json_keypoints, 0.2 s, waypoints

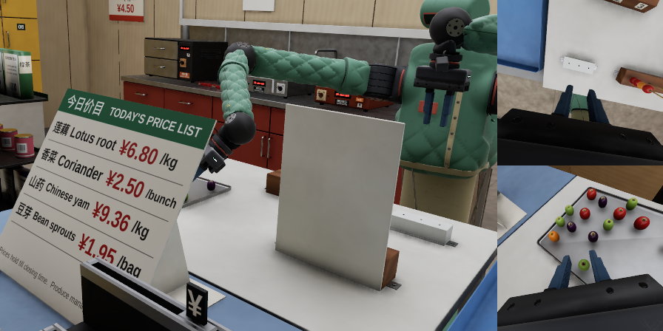R 917 -535 64, 46 -54 -71, -76 -65 0, 35. L 745 58 289, 0 0 -100, -16 -99 0, 28. Base. Camera 1923 207 476, -84 -46 -28, -49 87 5
{"right": {"points": [862.5, -469.9, 148.5, 938.3, -517.2, 63.8, 896.3, -552.6, 63.9]}, "left": {"points": [744.6, 58.4, 409.3, 740.8, 34.8, 289.3, 748.7, 81.9, 289.3]}, "base": [0.0, 0.0, 0.000]}

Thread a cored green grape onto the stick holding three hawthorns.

{"right": {"points": [861.2, -470.5, 135.0, 937.0, -517.8, 50.4, 895.1, -553.2, 50.4]}, "left": {"points": [744.6, 58.6, 409.3, 740.8, 35.0, 289.3, 748.7, 82.0, 289.3]}}
